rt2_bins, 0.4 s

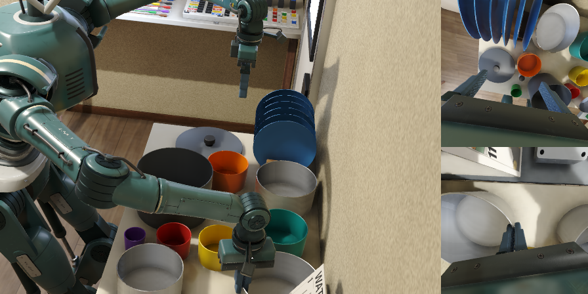R 566 -375 78, -1 -1 -100, -97 -26 1, 4. L 523 169 281, 0 0 -100, 0 -100 0, 110. Base. Camera 518 -1336 1081, -2 83 -56, 99 8 8

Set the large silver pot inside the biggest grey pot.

0 117 142 186 128 128 156 255 128 128 128 128 128 128 0 128 128 128
